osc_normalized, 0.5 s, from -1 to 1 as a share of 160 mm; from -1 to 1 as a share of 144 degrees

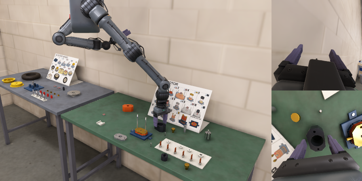R 462 -324 898, 0 1 -100, -92 -39 0, 72. L 328 233 1445, 86 0 51, 0 -100 0, 94. Base. Camera 13 -1630 1640, 19 92 -35, 98 -20 2

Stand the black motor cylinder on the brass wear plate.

[0.004, -0.002, -0.036, 0.000, 0.001, 0.000, 0.32, 0.000, 0.000, 0.000, 0.000, 0.000, 0.000, -1.00, 0.000, 0.000, 0.000]
